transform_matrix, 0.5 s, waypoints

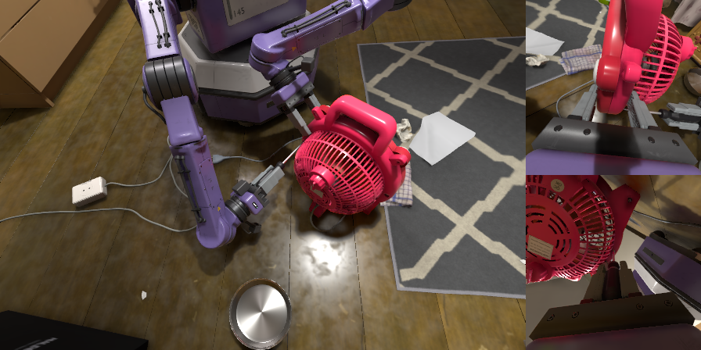R 498 -187 144, -28 96 0, -75 -22 -63, 25. L 458 -40 202, 72 19 -67, 26 -96 1, 54. Camera 807 -334 720, -48 18 -86, 50 86 -10
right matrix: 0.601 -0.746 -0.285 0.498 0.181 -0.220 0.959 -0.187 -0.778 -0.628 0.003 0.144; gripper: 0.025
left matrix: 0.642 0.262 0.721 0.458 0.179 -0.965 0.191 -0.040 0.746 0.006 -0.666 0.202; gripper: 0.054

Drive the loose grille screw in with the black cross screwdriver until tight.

right matrix: -0.505 -0.814 -0.286 0.492 -0.151 -0.243 0.958 -0.183 -0.849 0.528 -0.001 0.144; gripper: 0.000
left matrix: 0.643 0.262 0.720 0.458 0.178 -0.965 0.192 -0.043 0.745 0.004 -0.667 0.202; gripper: 0.014
